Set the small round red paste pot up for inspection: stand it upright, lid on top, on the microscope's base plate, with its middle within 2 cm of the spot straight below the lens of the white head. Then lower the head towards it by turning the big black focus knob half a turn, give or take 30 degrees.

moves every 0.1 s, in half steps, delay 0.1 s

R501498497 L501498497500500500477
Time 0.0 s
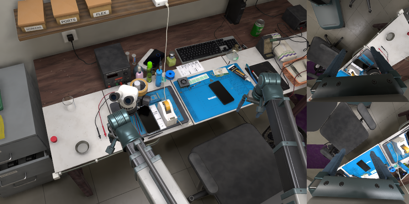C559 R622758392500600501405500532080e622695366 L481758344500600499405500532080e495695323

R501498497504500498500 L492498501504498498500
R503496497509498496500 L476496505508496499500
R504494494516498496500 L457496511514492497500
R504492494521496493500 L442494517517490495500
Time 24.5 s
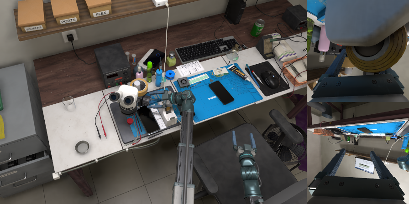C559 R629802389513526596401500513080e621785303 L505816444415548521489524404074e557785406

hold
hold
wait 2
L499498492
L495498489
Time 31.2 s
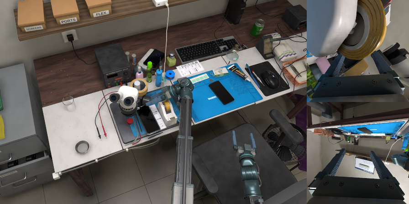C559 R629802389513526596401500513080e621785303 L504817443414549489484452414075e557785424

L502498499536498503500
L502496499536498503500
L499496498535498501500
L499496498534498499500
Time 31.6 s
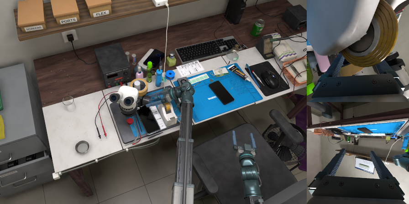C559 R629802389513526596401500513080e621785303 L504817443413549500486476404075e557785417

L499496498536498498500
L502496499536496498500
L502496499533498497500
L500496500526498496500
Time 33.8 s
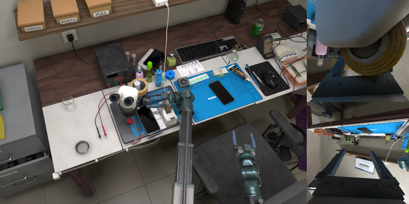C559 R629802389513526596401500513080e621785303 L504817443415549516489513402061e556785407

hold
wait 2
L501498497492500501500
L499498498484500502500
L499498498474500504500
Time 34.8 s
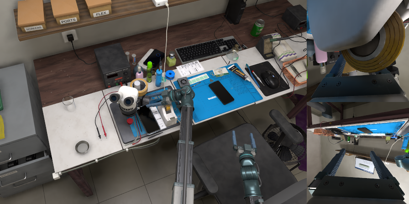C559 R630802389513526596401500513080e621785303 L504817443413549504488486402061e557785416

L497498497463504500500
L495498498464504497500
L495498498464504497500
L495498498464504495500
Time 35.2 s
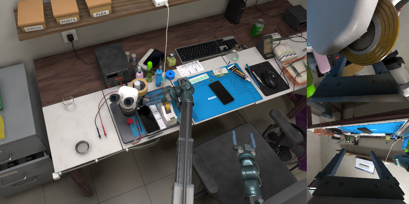C559 R630802389513526596401500513080e621785303 L504817443413549492486461409061e557785423

L495498498465506495500
L495498498465506493500
L494498496465506493500
L496498495464506491500
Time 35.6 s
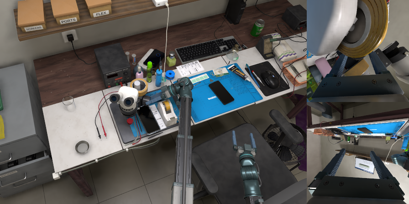C559 R629802389513526596401500513080e621785303 L504817443415549481482440422061e556785430

L496498495466508490500
L498496494466508490500
L498496494468506490500
L498496494475506491500
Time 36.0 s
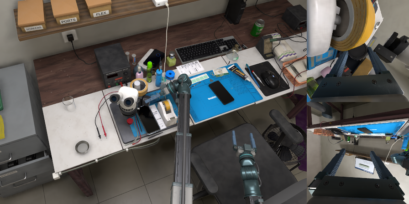C559 R629802389513526596401500513080e621786303 L503817443417549473475424440061e554786435

L500496494482504492500
L500496494490504496500
hold
hold
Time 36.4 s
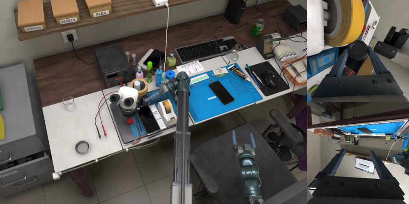C559 R629802389513526596401500513080e621785303 L503817443419549469471419448061e553785437

L499496492497502499513
hold
hold
hold
L501498497
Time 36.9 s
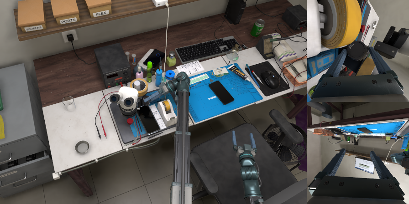C559 R629802389513526596401500513080e621785303 L503817442419549469471419449074e553785436

hold
L502498499502500499500
L504498498508498503500
L506496498518496506500
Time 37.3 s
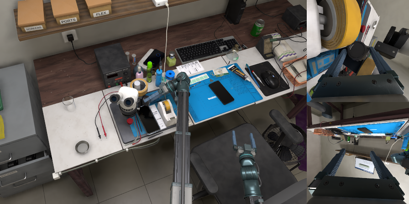C559 R629802389513526596401500513080e621785303 L503817442419550470471420448074e553785436

L507496497525496509500
L506496498532496510500
L504496498537494511500
L502496499537494511500
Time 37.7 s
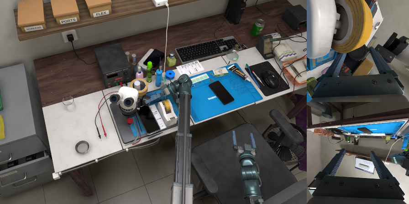C559 R630802389513526596401500513080e621785303 L504817442416550478478432430074e556785431

L500496500536496509500
L499496498535496507500
L501496497537496506500
L502496499536496505500
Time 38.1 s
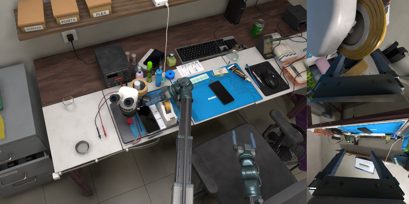C559 R629802389513526596401500513080e621785303 L504817442414549488484452414074e557785425

L502496499536496505500
L500496500538498502500
L499496498538498502500
L501496497537498500500
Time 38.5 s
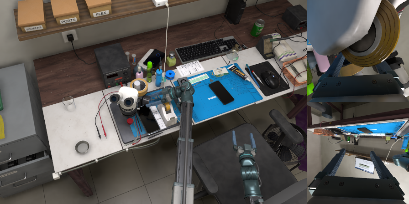C559 R629802389513526596401500513080e621785303 L504817443413549500487476404074e557785418

L502496499539498499500
L502496499538498497500
L499496498537498496500
L499498498534498494500
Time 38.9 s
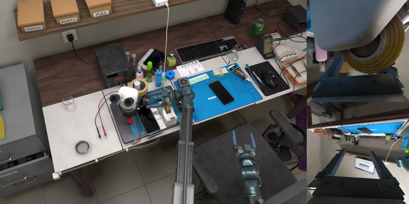C559 R629802389513526596401500513080e621785303 L504817443414549512489504401074e557785410

L499496498528498495500
L500496500520498496500
hold
hold
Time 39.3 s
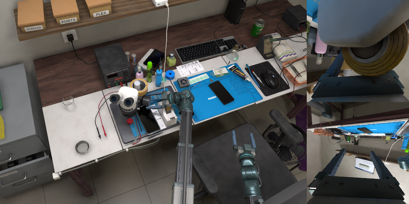C559 R629802389513526596401500513080e621785303 L504817443415550518490519402074e556785407

L501496497
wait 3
L501496497500500500497
hold
hold
L499496498
hold
L499496498502500499497
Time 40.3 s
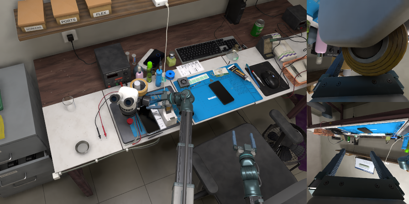C559 R629802389513526596401500513080e621785303 L504817443415550518490519402071e556785406

hold
L501496497500500500497
hold
L501496497500500500497
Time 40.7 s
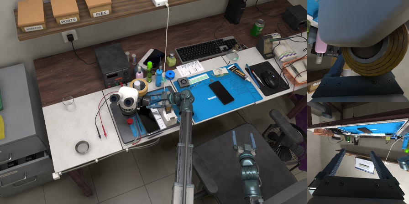C559 R629802389513526596401500513080e621785303 L504817443415550518490519402065e556785406

L499496498
L499496498500500500497
hold
L499496498500500500497
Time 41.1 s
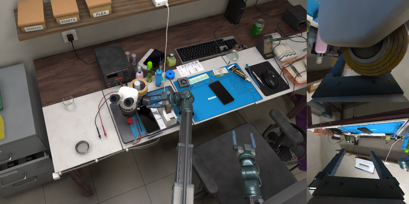C559 R629802389513526596401500513080e621785303 L504817443415550518490519402060e556785406

hold
hold
L499496498496500502500
L499496498488502503500
L498496496478502505500
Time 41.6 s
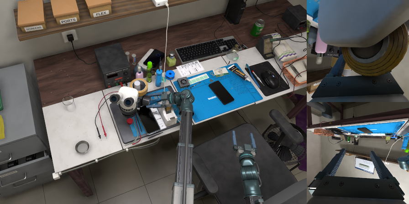C559 R630802389513526596401500513080e621785303 L504817443415550518490518402060e556785407

L497496497470502506500
L497496497464502506500
L497496497463504504500
L497496497462504503500
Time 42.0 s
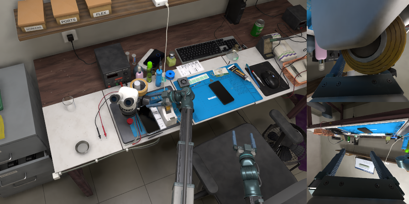C559 R630802389513526596401500513080e621785303 L504817443413549508488494401060e557785414

L495498498461502501500
L495498498463502500500
L494498496462504498500
L494498496462504498500
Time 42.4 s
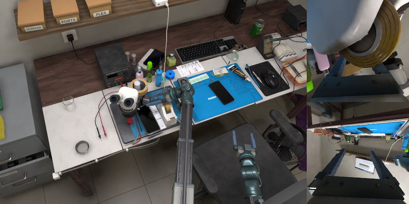C559 R630802389513526596401500513080e621785303 L504817443413549496486468406060e557785421

L494498496462504496497
L494498496463504494500
L494498496463504494500
L494498496462506492500
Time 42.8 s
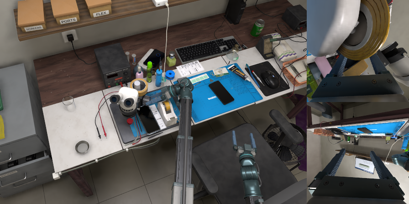C559 R630802389513526596401500513080e621785303 L504817443414549484483444419060e556785428

L494496496464506491500
L496496495464506491500
L496496495463506489500
L498496494468506490500
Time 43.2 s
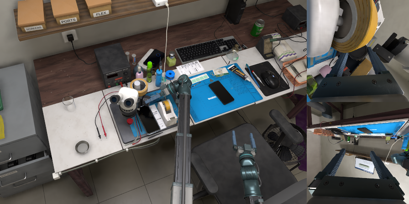C559 R629802389513526596401500513080e621786303 L503817443417549474476427436060e554786434

L498494494477506492500
L500494494485504495500
L500496494492504497500
L501496493497502497507
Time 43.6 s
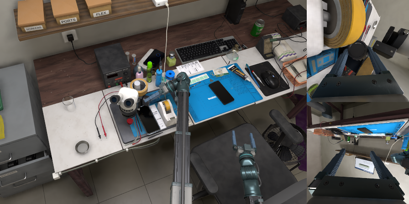C559 R629802389513526596401500513080e621786303 L503817443419549469471420448061e553786437

hold
hold
hold
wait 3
L501496493497502499514
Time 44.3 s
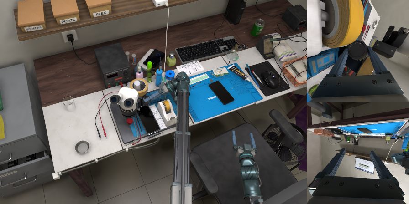C559 R629802389513526596401500513080e621785303 L503817443419549469471420448061e553785437

hold
hold
L500498500500500500500
L507494501501502502500
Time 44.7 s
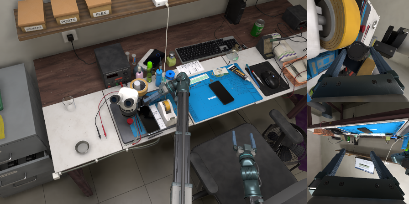C559 R629802389513526596401500513080e621785303 L503817442419549469470419449075e553785436

L518488501500504504500
L532482504497508508500
L542474509496510510500
L548470511496512512500
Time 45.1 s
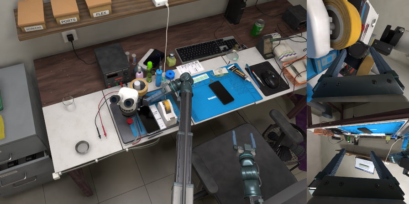C559 R629802389513526596401500513080e621785303 L509814444415545473472417452075e560785435

L544470508496512512500
L535474505497508510500
L522482502499504507500
L513488501500502504500
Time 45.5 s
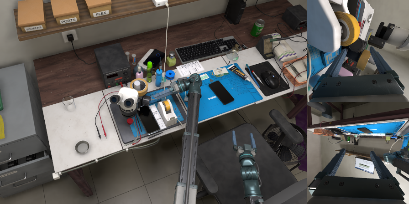C559 R629802389513526596401500513080e621785303 L516810445410538477475414455075e569785434

hold
hold
hold
hold
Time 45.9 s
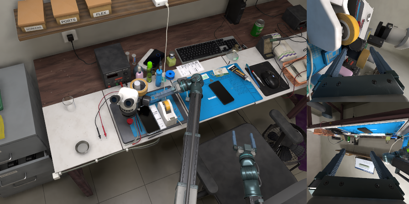C559 R629802389513526596401500513080e621785303 L517809445410537478475414456075e570785434

hold
hold
hold
hold
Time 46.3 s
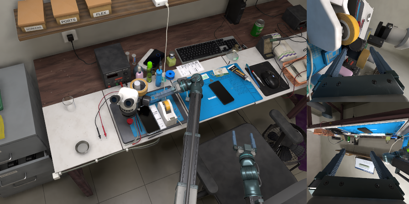C559 R630802389513526596401500513080e621785303 L517809445410537478475414456075e570785434

hold
hold
hold
hold
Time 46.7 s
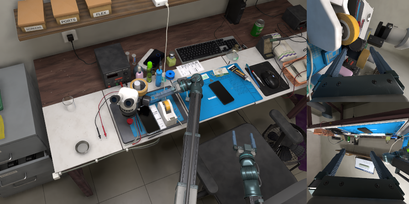C559 R630802389513526596401500513080e621785303 L517809445410537478475414456075e570785434

done
